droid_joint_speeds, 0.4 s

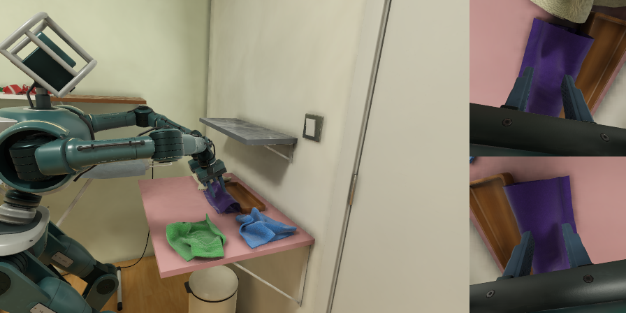R joints 99 16 -107 77 82 -68 -26, 598 -58 74, 37 -1 -93, -93 -1 -37, 37. L joints 99 17 -107 77 82 -67 -26, 599 63 75, 37 0 -93, 93 0 37, 37. Torso joints 332. Base. Camera 230 -996 490, 40 88 -26, 91 -40 7

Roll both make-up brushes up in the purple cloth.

[-0.14, -0.08, 0.12, -0.29, 0.42, -0.30, -0.34, 0.66, -0.14, -0.09, 0.12, -0.31, 0.44, -0.32, -0.35, 0.66, 0.000, 0.000, 0.000, 0.000]
